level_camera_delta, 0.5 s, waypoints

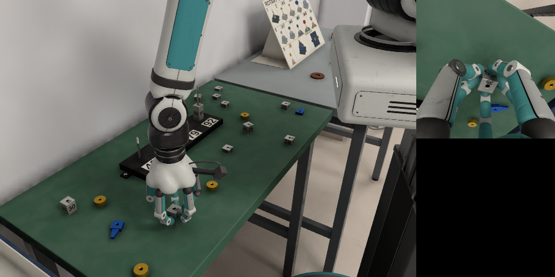R -80 560 602, 0 100 0, -90 0 -44, 22, tips 0 -18 146, 17 -5 146, 12 16 146, -11 15 147, -15 -7 145. Base. Camera 599, -1 53 85, 100 2 0

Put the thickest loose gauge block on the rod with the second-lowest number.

R478432611500504500485t500513493i479507487m487481487r514482487l514511491 B500500500
